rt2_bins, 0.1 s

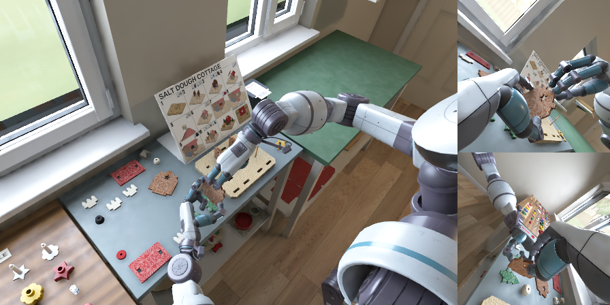R 587 127 167, 24 18 -95, -1 98 19, 21, tips 22 37 153, 30 79 155, 5 78 154. L 597 148 87, 2 -100 -9, -98 0 -22, 49, tips 23 -20 139, 31 -126 154, 9 -54 93. Base. Camera 226 533 926, 42 -50 -75, -72 -69 6

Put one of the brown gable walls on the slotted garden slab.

0 129 129 123 128 128 128 210 128 128 128 128 128 128 128 128 128 128 128 128 128 128 128 156 128 128 128 128 128 128 128 128 128 128 128 128
